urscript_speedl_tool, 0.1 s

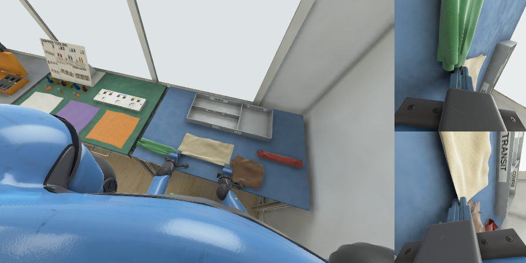R 177 879 279, 23 62 75, 18 -79 59, 3. L -115 879 367, 23 62 75, 17 -79 59, 3. Base. Camera 897, 0 86 51, 100 0 0

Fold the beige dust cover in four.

speedl(in_tool([0.003, 0.015, 0.001, 0.00, 0.00, 0.00]), a=5) # right
rq_move(207) # right
speedl(in_tool([0.002, 0.015, 0.002, 0.00, 0.00, 0.00]), a=5) # left
rq_move(207) # left
set_base([0.000, 0.000, 0.00])
